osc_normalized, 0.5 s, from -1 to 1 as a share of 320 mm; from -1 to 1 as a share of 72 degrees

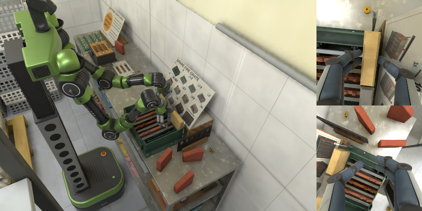R 483 -426 244, 15 -26 -95, -87 -49 0, 27, tips 0 -23 145, 12 22 146, -12 22 146. L 614 -125 138, -6 25 -97, 100 1 -6, 34, tips 0 27 144, 12 -25 147, -12 -25 147. Base. Camera 22 -1152 1247, 34 61 -71, 88 -48 1

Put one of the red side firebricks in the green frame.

[0.000, 0.000, 0.000, 0.000, 0.000, 0.000, 0.56, 0.000, 0.000, 0.000, 0.000, 0.000, 0.000, 0.000, 0.000, 0.000, -0.001, 0.004, 0.046, 0.000, 0.000, 0.000, 0.40, 0.000, 0.009, 0.003, 0.000, -0.006, 0.000, 0.000, -0.007, 0.000, 0.000, 0.000, 0.000]
